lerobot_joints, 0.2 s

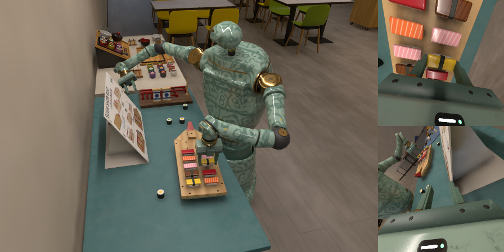R joints 55 92 -73 68 -39 105 -121, 406 -515 904, 33 88 -33, 75 -46 -48, 40. L joints 79 43 -64 102 122 -126 -29, 512 218 856, -5 -4 -100, -79 62 1, 61. Torso joints 227. Base. Camera 1248 824 1713, -58 -58 -57, -71 70 1
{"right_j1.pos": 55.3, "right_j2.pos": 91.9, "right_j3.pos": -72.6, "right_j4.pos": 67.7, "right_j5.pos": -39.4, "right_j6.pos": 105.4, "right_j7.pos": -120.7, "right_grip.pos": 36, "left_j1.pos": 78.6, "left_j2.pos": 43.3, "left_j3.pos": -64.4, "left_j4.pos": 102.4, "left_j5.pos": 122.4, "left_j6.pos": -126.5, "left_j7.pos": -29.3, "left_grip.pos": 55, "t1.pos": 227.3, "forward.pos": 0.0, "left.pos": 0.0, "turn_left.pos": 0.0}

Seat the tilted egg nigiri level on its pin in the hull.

{"right_j1.pos": 55.3, "right_j2.pos": 91.9, "right_j3.pos": -72.6, "right_j4.pos": 67.6, "right_j5.pos": -39.4, "right_j6.pos": 105.4, "right_j7.pos": -120.8, "right_grip.pos": 36, "left_j1.pos": 78.5, "left_j2.pos": 43.4, "left_j3.pos": -64.3, "left_j4.pos": 102.4, "left_j5.pos": 122.3, "left_j6.pos": -126.3, "left_j7.pos": -29.3, "left_grip.pos": 50, "t1.pos": 227.3, "forward.pos": 0.0, "left.pos": -0.2, "turn_left.pos": 0.0}
